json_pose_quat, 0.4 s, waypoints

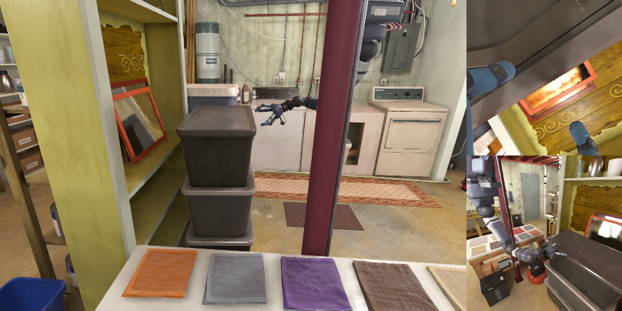R 416 371 328, 16 90 -40, -10 42 90, 85, tips 0 -49 146, 115 0 129, 0 52 147, -113 0 130. Base. Camera -1160 805 677, 92 -15 -35, -16 -99 0
{"arm": {"position": [0.416, 0.371, 0.328], "rotation": [0.097, 0.000, 0.838, 0.537], "gripper": 0.085, "thumb": [0.000, -0.049, 0.146], "index": [0.115, 0.000, 0.129], "middle": [0.000, 0.052, 0.147], "ring": [-0.113, 0.000, 0.130]}, "base": [0.000, 0.000, 0.000]}

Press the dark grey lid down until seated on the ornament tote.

{"arm": {"position": [0.379, 0.329, 0.336], "rotation": [0.142, 0.071, 0.834, 0.529], "gripper": 0.100, "thumb": [0.000, -0.056, 0.146], "middle": [0.000, 0.057, 0.147], "ring": [-0.114, 0.000, 0.130]}}
